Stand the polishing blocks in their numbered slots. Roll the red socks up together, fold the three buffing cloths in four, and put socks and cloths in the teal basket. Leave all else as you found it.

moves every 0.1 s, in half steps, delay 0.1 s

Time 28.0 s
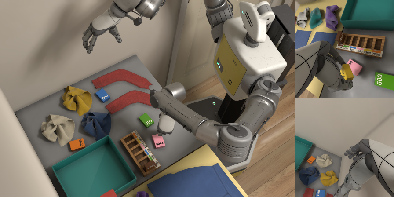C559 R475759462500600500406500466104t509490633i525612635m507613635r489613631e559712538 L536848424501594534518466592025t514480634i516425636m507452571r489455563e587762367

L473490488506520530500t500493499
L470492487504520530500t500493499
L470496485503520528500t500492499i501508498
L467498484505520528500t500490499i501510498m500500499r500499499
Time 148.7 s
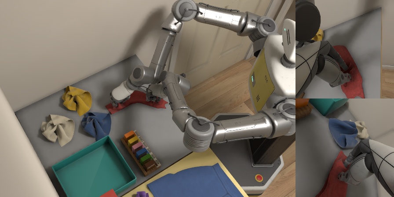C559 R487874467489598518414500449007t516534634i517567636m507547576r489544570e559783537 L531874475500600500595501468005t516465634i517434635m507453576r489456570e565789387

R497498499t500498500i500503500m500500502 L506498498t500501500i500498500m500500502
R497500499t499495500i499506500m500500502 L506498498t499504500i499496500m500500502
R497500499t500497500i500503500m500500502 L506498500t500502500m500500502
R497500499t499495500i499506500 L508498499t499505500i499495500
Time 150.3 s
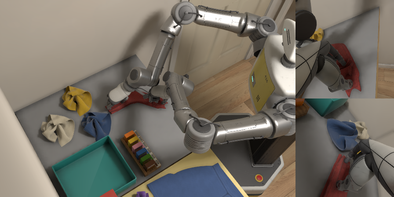C559 R484875465489598518414500449036t513515633i516586635m507548580r489543571e559784534 L534874473499600500595501468028t514480634i516419635m507453580r489457571e565788385

R499500498t499496500i500503500 L506500500
R500502500t500508500i500493500r500501499 L504498499
Rt501517498i501486498m500500497r500500497 L502498499
Rt502523497i502480497r500500497
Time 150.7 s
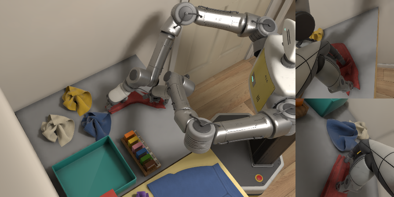C559 R483875465489598518414500449039t512513634i516587635m507548580r489543571e559785533 L535874473499600500595501468033t513483634i516415635m507453580r489457571e565788385

Rt501518497m500500497r500500497
Rt500508499i500494500m500500497r500500497
Rt499501501i499500501m500500497r500500497
Rt499499501i499502501m500500497r500500497
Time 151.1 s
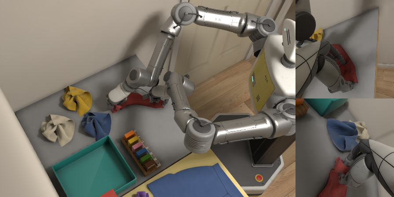C559 R483875465489598518414500449008t516533632i518568633m507548576r489543567e559785533 L535874473499600500595501468034t513483634i516414635m507453580r489457571e565788385

Rt499499501m500500497r500501497
R500496500t499498501i499502501r500501499 L502494499
R503488501t499497501m499500500r500501501 L502486499
R503474501m500500502r500500502 L503474501
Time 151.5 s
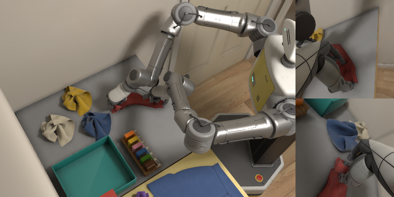C559 R483875465489598518414500449010t516533633i517569634m507548572r489544564e559785533 L535874473499600500595501468034t513483634i516414635m507453580r489457571e565788385

R503460503m500500503r500500503 L504462501
R506450513498502501500t500497501i500503501m500500503r500499506 L513454494
R511446534500504500500t499494501i500506501r500499506 L531452479
R514448548500506500500t499491500i500509500m500500502e514458535 L541460471
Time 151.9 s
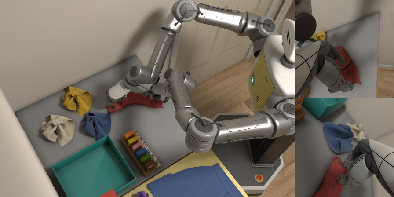C559 R483868466489598518414499449013t515530634i516572635m507547574r489544568e560780535 L536867473499600500595501469034t513484634i516414635m507453580r489457571e567784384

R509470533t499490500i500510500m500500502 L529478480
R504490511t499491500i500509500m500500502
Rt499494500m500500504
hold
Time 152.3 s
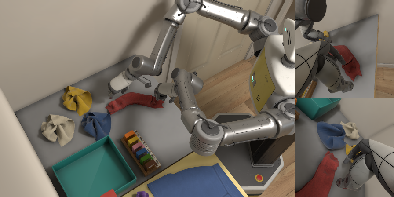C559 R485862472489598518413499451030t513519634i516583636m507547577r489543572e562774540 L541862469499600500595501468034t513484634i516414635m507453580r489457571e569780379

L503498501
hold
Lt500501500i500499501m500500501
Lt499507501i502492502m499499512r500501505
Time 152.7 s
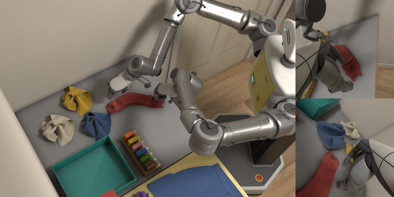C559 R485862472489598518413499451034t513516634i516585636m507547580r489543572e562774540 L541862469499600500595501469034t513484634i516414635m507453580r489457571e569780379

Lt497516501i505486502m498490534r499497528
L502500499t497522499i506479499m499460549r498476552
Lt497519498i506482498m500444540r498438551
Lm502454518r500440529
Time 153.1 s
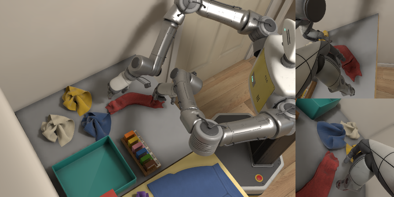C559 R485862472489598518413499451034t513516634i516585636m507547580r489543572e562774540 L541862469500600500595501468064t510499635i521398637m505440618r488454603e569780379

Lm501474502r502457506
Lm501487499r501482498
hold
hold
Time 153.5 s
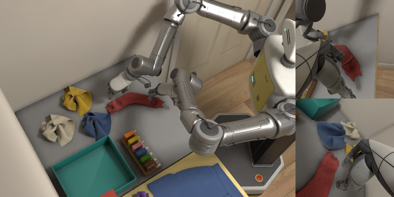C559 R485862472489598518413499451034t513516634i516585636m507547580r489543572e562774540 L541862469500600500595501468103t509510633i524389635m506393635r489391632e569780379

R495480510500502500500 L499498503500498500500t501493501i501501500m500506500r500504500
R488458521 L496500506t502490501i501505500m500510500r500508500
R479432530497504499500 L493500511500496500500t502488501i500507500m500512500r500510500
R475418538497506499500 L491502511500494500500t502489500i500505498m500511500r500510500
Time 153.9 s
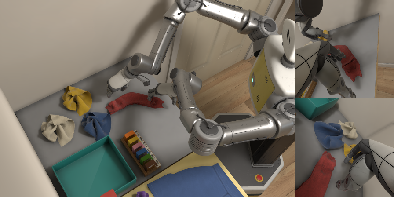C559 R483858474490598518412499452034t513516634i516585636m507547580r489543572e563772541 L540862469500600500595500469093t510504634i525395637m507394635r488392631e569780380

R470410542497508499500e516458505 L489502512500494500500t502490500i500503498m500511500r500510500
R470412542497506499500e516462503 L491504510500494500500t502490500i500504499m500511500r500510500
R469412540497506499500 L492506509500494500500t502490500i500507500m500511500r500511500
R469412540499506498500 L494508506t502489500i500510500m500510500r500511500
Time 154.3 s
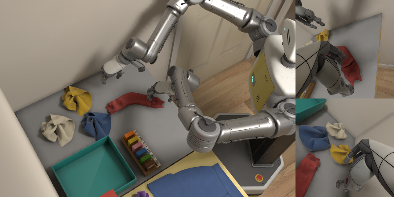C559 R477842482492598516410499456034t513516634i516585636m507547580r489543572e566763544 L538863472500600500596500473070t512490634i525401635m507408635r488405631e567781383

R469412540499506498500 L496510506500498500500t502490500i500510500m500510500r500511500
R468410538497504499500 L499510503t501491500i500510500m500511500r500510500
R467410539497504499500 L501512502t501492500i500511500m500510500r500510500
R468414536497504499500e496500482 L503512501t501493500i500511500m500505500r500505500
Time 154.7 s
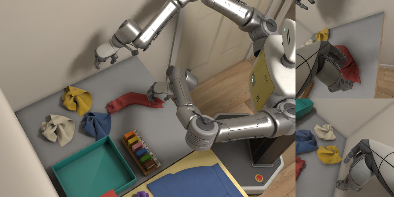C559 R470824490493599514409500459034t513516634i516586636m507547580r489543572e568759546 L537866473500600500597500475044t514478634i525413635m507422635r488419631e566783385

R474432528e497502478 L502510499t500498500i500511500m500503500r500505500
R483450518498502501500e493504479 L502506499t500498500i500505500r500504500
R493476511 Lt500501500i500501500r500503500
R499490504 L502500499t500495499i500502499m500502499
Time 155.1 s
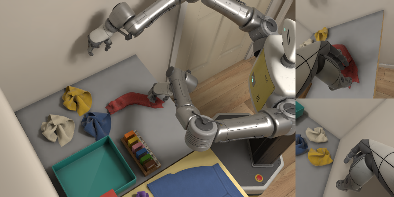C559 R465811496495599513408500461034t513516634i516586636m507547580r489543572e569758544 L537868473500600500597500475030t515472634i525426636m507428635r489426631e566784385

Lt500500501i500502500m499500500
Lt500499500m500501500
R504498499 Lt500492498i500505499m500502499
Lt500497500i500501500m501500500
Lt500501500m500498500
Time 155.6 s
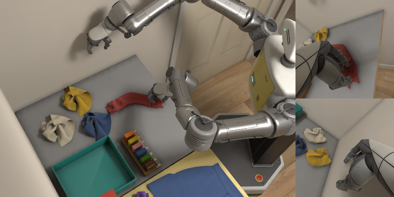C559 R464809497494599512408500461034t513516634i516586636m507547580r489543572e569758543 L537868473500600500597500475023t515469634i525429635m506430635r489428631e566784385

Lt499504501m500498501
hold
hold
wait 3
L500510500t500499500i500501500r500502500
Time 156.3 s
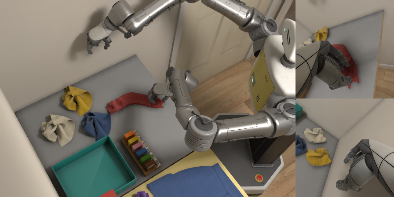C559 R464809497494599512408500461034t513516634i516586636m507547580r489543572e569758543 L537868473500600500597500475025t515470634i525429635m507428635r489428631e566784385

L498520501t501493498i500503499m500502499
L496528501t500499500i500501500m500502500r500501500
L498526501t500497500i500502500m500501500r500501500
L500516500t500491498i500505499m500502499r500505500
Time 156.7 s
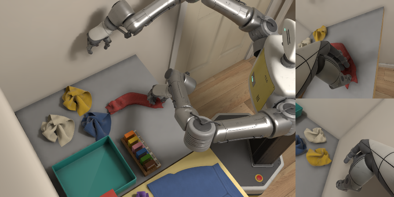C559 R464809497494599512408500461034t513516634i516586636m507547580r489543572e569758543 L536872473500600500597500475021t516467634i525430635m507430635r489429631e565787386

Lt500501500i501500500m500501500r500501500
Lt499504501i500498501r500499500
Li500497501
hold
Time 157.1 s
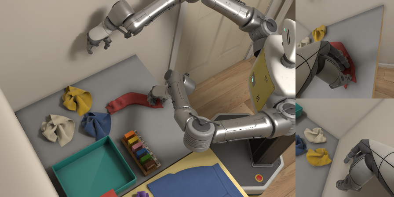C559 R464809497494599512408500461034t513516634i516586636m507547580r489543572e569758543 L536874473500600500597500475020t516467634i525431636m507431635r489431631e565788386

hold
L502500499
hold
L502502499
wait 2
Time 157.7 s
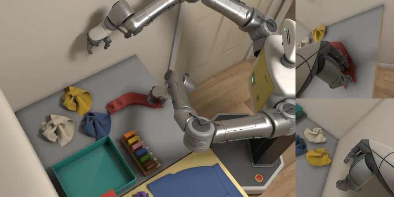C559 R464809497494599512408500461034t513516634i516586636m507547580r489543572e569758543 L536874473500600500597500475021t516468634i525431636m507431635r489430631e565788386

L503500501
hold
L502502499
hold
Lt500499500i500501500m500501500r500501500
L500500500
L498502501t500498500i500502500m500501500
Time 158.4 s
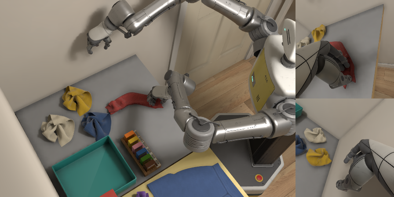C559 R464809497494599512408500461034t513516634i516586636m507547580r489543572e569758543 L536875473500600500597500475021t516468634i525431635m507431635r489430631e565789387

Lt500497500r500504500
L498502501t501493498i500503499m500501500r500506500
Lt500498500i500502500m500502501r500502500
L498500501t500499500i500501500m500499501r500503500
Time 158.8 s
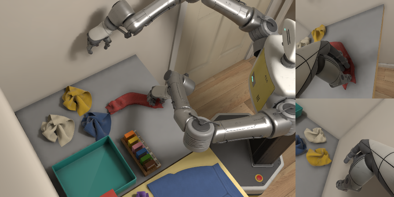C559 R464809497494599512408500461034t513516634i516586636m507547580r489543572e569758543 L535875473500600500597500475015t516464634i525434635m506433635r489435631e565789387

L498500501t500495499i500502500m500499500
Lt500499500i500501500m500502500
L500500500t500501500i500499500m500500501r500502500
Lt500498500i500501500m500500501r500502500
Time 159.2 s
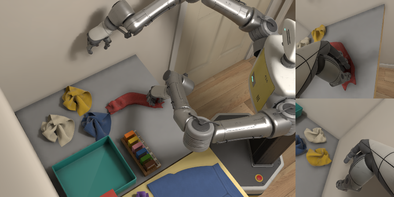C559 R464809497494599512408500461034t513516634i516586636m507547580r489543572e569758543 L534875473500600500597500475009t517461633i525437635m506436635r489437631e565789387

Lt500501501i500499501m500500501r500500501
Li500500501r500499500
Lt500497499i500501500m500502500r500502500
L502502499t500499500m500501500r500501500
Li500499500r500501500
Lt500497499i500502499r500502500
Lt501491497i499505499m500502499
Lt500499501i500501501m500502501r500499500
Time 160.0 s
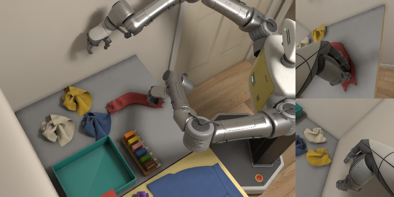C559 R464809497494599512408500461034t513516634i516586636m507547580r489543572e569758543 L534875474500600500597500475007t517460634i525438635m506438635r489440631e565789387

Lt499501500i500498500m500500501r500501500
Lt500496499i500501500m500501500r500502500
Lt500502501i501500501m500501500r500499500
hold
Li501499501m500500501
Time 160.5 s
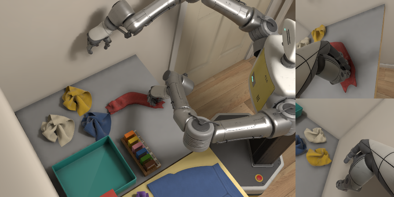C559 R464809497494599512408500461034t513516634i516586636m507547580r489543572e569758543 L534875473500600500597500475000t518455633i524440634m506440635r489442631e565789387

Lt500499500i500500501m500501500r500502500
Lt501495500i500504500m500504500r500505500
Lt501495500i500505500m500505500r500505500
Lt501495500i500506499r500505500
